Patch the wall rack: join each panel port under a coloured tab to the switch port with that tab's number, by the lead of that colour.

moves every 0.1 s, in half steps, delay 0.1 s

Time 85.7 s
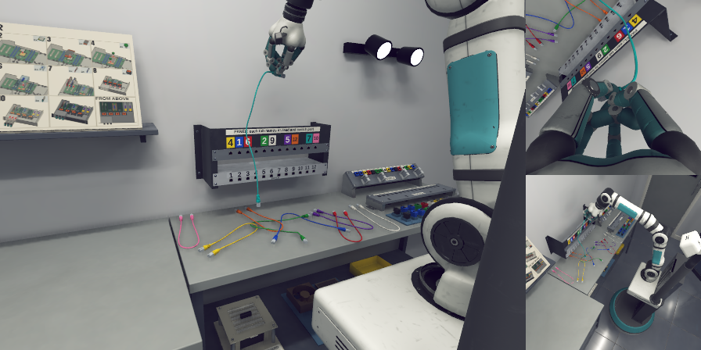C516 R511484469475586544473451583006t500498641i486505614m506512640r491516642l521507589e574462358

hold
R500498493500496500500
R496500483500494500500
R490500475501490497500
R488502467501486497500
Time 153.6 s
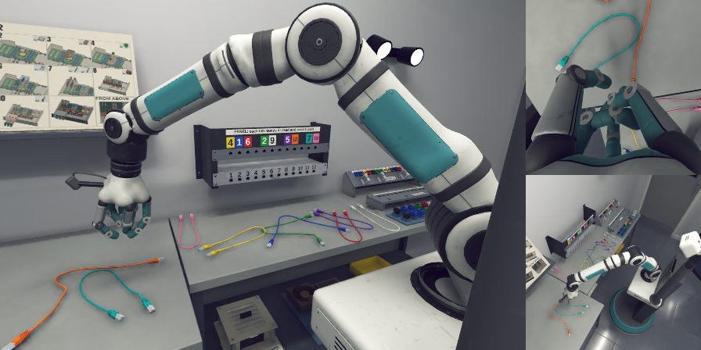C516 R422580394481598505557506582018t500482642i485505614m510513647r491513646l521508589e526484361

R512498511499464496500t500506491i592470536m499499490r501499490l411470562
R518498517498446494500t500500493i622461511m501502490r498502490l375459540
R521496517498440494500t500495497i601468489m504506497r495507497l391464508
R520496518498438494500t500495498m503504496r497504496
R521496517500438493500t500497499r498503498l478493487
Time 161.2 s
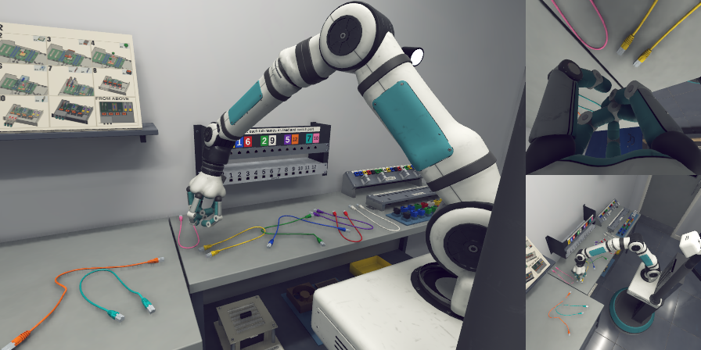C516 R458589428475596490537500407022t500482633i487504620m511516633r489516633l522508596e542479377

Ri495502489l499499500
Ri495502490
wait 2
R503500501500528500500
R506500501500554500500
R507500500502564499500
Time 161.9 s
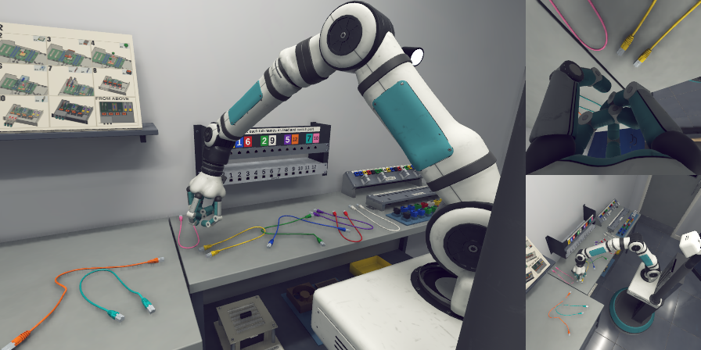C516 R457589428474596492529500404022t500481633i486504615m511516633r489516633l521508590e542478376

R506500501502566499500
R506500501502566499500
R506500501502566499500
R506500501502566499500
R503500501502568499500
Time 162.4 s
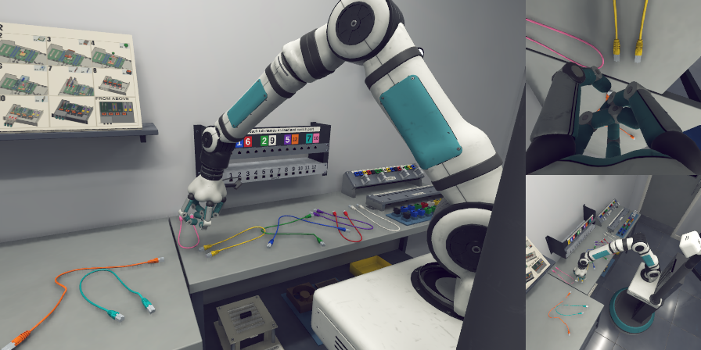C516 R458590429475597507476501403022t500481633i486504615m511516633r489516633l521508590e544475372

R503500501500568500500
R506502501500566500500
R506502501502566499500
R504500502502566499500
R504500502499566498500
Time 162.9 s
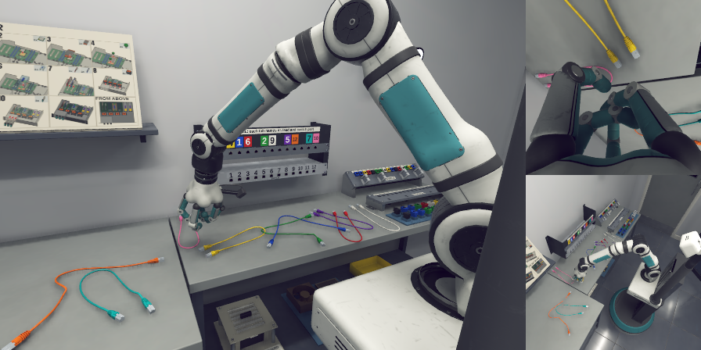C516 R459591430486597522421502439022t500481633i486504615m511516633r489516633l521508590e541476369

R504500502499568498500
R504500502500568500500
R504500502500566500500
R504500502499566498500
R505502504499566498500
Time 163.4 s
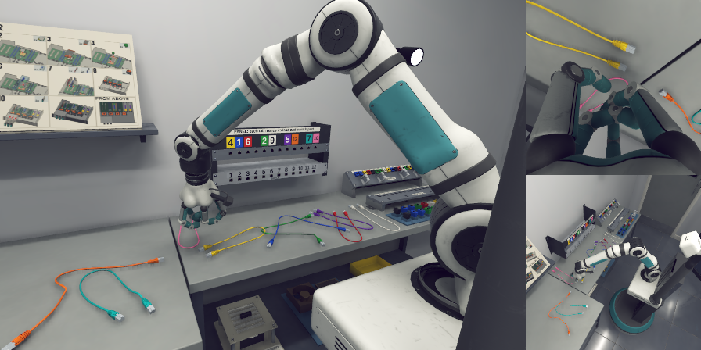C516 R460591431502597525400503496022t500481633i486504615m511516633r489516633l521508590e536480370

R505502504500566500500
R505500504500566500500
R505500504499566498500
R505502504497566499500
R505502504498566501500
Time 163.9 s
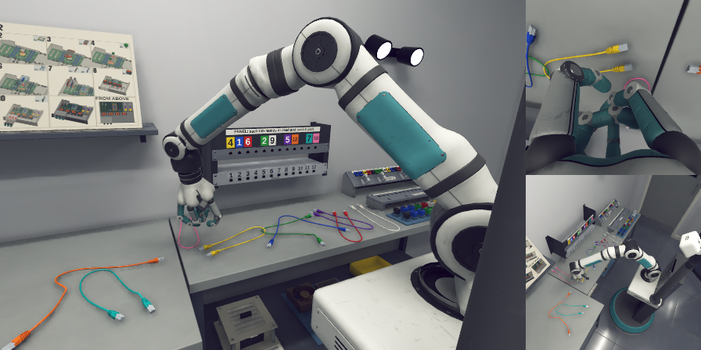C516 R461592432517597518416505554022t500481633i486504615m511516632r489516633l521508590e530486374

R505500504500566500500
R505500504500566500500
R505500504498564501500
R507502503498564501500
R507500503498566501500
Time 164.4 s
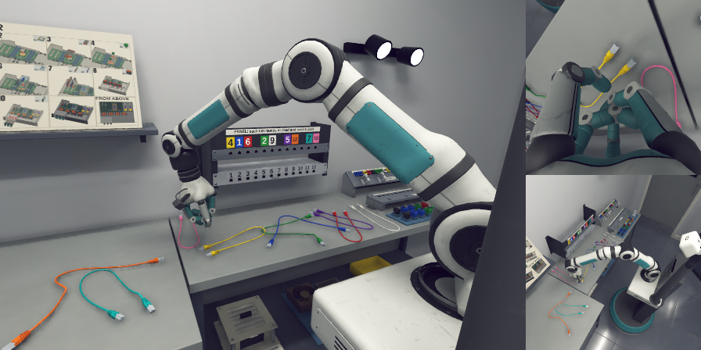C516 R462593433524597506457505590022t500481633i486504615m511516632r489516633l521508590e526492379

R508502504498566501500
R506500506498566501500
R507500503498566501500
R507500503498566501500
R507502503499564503500
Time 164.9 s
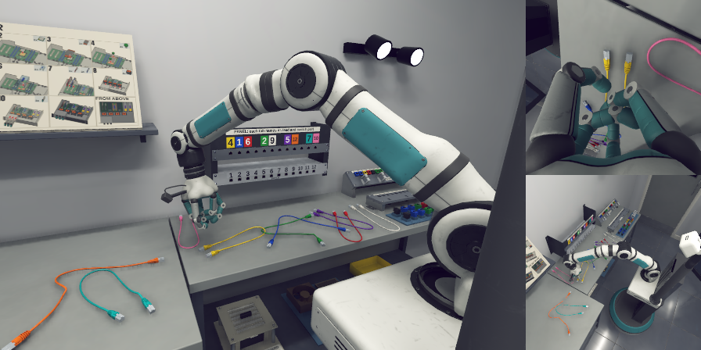C516 R463594434521597489523507597022t500481633i486504615m511516632r489516633l521508590e526495384

R508502504501564502500
R508500504500566500500
R507500503498566501500
R508500504499566503500
R507500503501566502500
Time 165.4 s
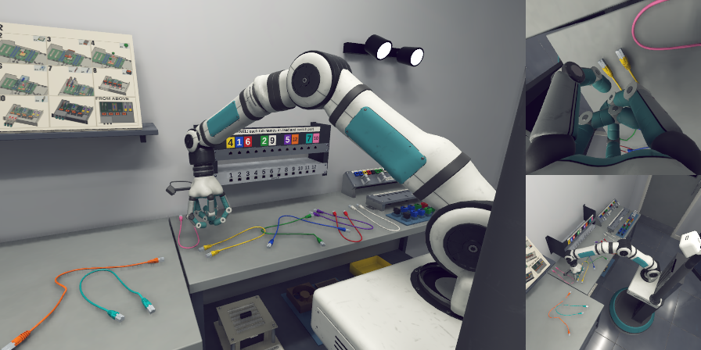C516 R464595434511597479570507571022t500481633i486504615m511516632r489516633l521508590e530494387

R507500503501566502500
R508500502501564502500
R508500502501564502500
R508500502501566502500
R508500502501566502500
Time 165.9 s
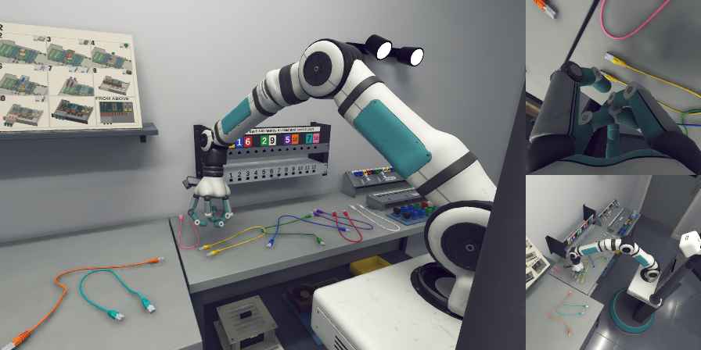C516 R465596435495597478599508512022t500481633i486504615m511516632r489516633l521508590e535489387

R507500503501564502500
R506500501501564502500
R507502500501566502500
R507500500501566502500
R506500501501562502500
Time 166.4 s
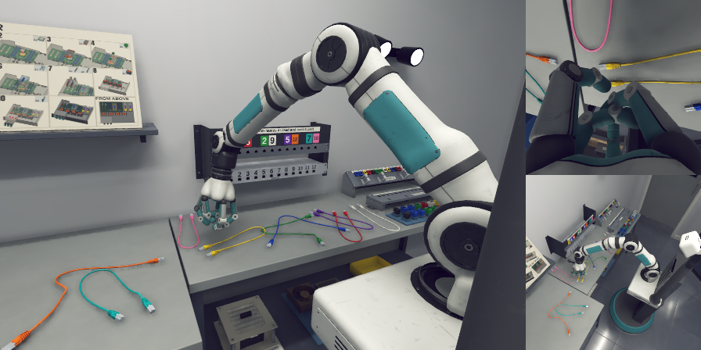C516 R465596436483597485591509459022t500481633i486504615m511516632r489516633l521508590e540484384

R506500501501538502500
R503498501
R503498501500502500500
R502498499
hold
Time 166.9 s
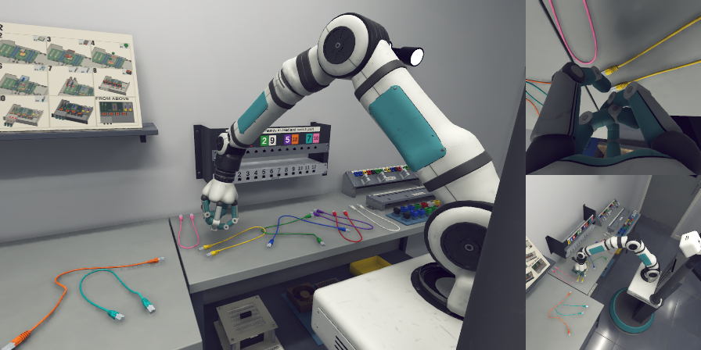C516 R466597437478597492570510430022t500481633i486504615m511516632r489516633l521508590e542481382

R503500498
R498520497
R492540496
R489544495
R492538496
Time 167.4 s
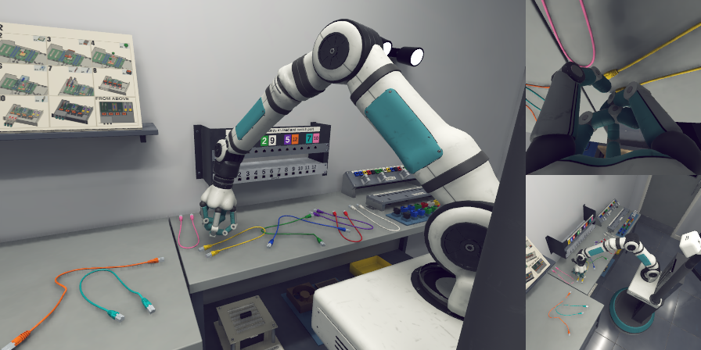C516 R464603436478597492570510430022t500481633i486504615m511516632r489516633l521508590e540483383

R494532494
R495528496
R495520496
R498516497
R499510498
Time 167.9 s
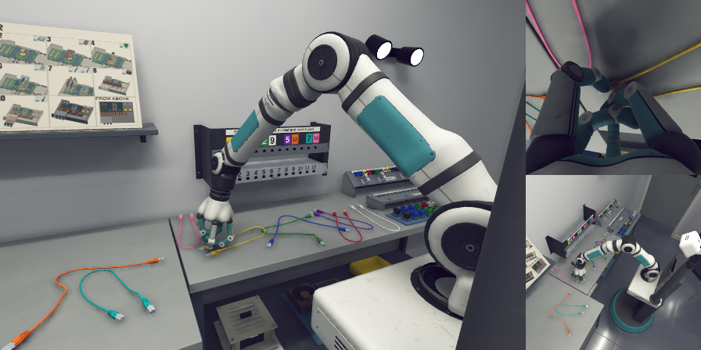C516 R462611435478597492570510430022t500481633i486504615m511516632r489516633l521508590e536487385

R502508499
R503508501
R503508501
R503504501
hold
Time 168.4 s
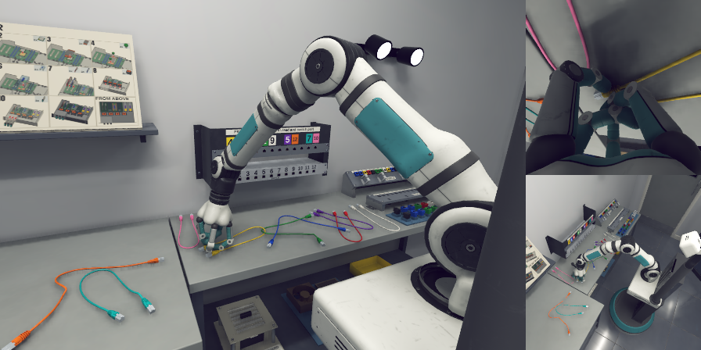C516 R462613435478597492570510430022t500481633i486504615m511516632r488516632l521508590e535489386

R503502498
hold
hold
hold
R502504499
hold
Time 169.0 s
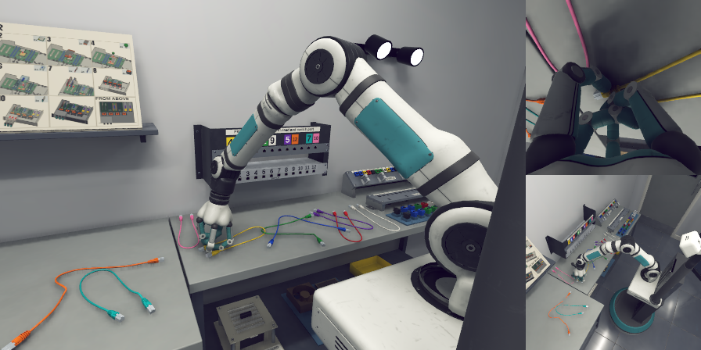C516 R462613435478597492570510430022t500481633i486504615m511516632r488515632l521508590e535489386

hold
R503504498t500509502m495493501r506493501
Rt500515501
Rt500520493m495493501
Rt500524482m495493500r506493500
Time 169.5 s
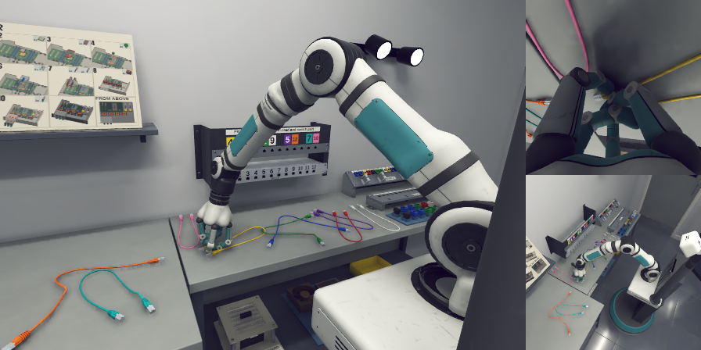C516 R462614435478597492570510430010t500489636i486504615m507510633r491513635l521508590e535489387

Rt500524481m495491498r506491497
Rt500524481m496491499r505490497
R505508497t500525480m496490497r504488495
Rt500525480m496489495r503487494
Rt500525480
